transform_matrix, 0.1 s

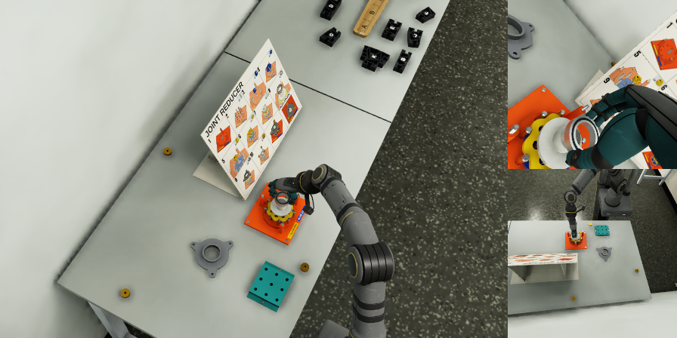R 436 -346 102, 0 -1 -100, 100 0 0, 42, tips 13 11 105, 18 66 105, 4 66 105. Base. Camera 212 416 1598, 20 -47 -86, -89 -46 4
matrix: -0.002 1.000 0.000 0.436 1.000 0.002 -0.006 -0.346 -0.006 0.000 -1.000 0.102; gripper: 0.042; thumb: 0.013 0.011 0.105; index: 0.018 0.066 0.105; middle: 0.004 0.066 0.105
base: 0.000 0.000 0.000

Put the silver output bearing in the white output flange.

matrix: -0.002 1.000 -0.001 0.436 1.000 0.002 -0.003 -0.347 -0.003 -0.001 -1.000 0.102; gripper: 0.027; thumb: 0.013 0.018 0.104; index: 0.017 0.062 0.105; middle: 0.004 0.063 0.104
base: 0.000 0.005 0.000
